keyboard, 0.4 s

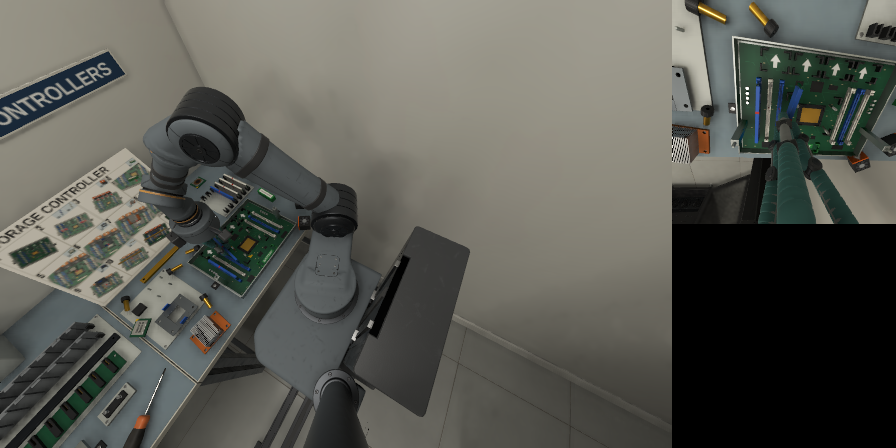R -370 674 304, -1 100 0, -35 0 94, 13. Base. Camera 755, 0 86 51, 100 0 0

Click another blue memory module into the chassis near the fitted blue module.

> d6 f20 s14 q9 x5
